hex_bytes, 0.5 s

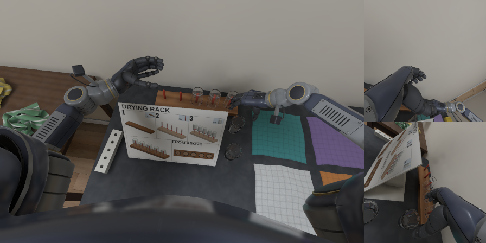R 260 618 341, 0 100 0, -83 0 56, 89, tips 15 -5 125, 21 99 126, 4 98 125, -13 98 121, -28 99 105. L -80 395 357, 99 0 -10, -10 1 -99, 78, tips 15 0 125, 21 -93 126, 4 -93 125, -12 -94 122, -27 -92 108. Base. Head 6 64. Camera 799, 0 90 43, 100 0 0

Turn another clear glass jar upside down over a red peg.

8297AB95D8008008001478008008008008008008008008008008008008008008007FD7FE806800800800307800800800800800800800800800800800800800800800800800800800800
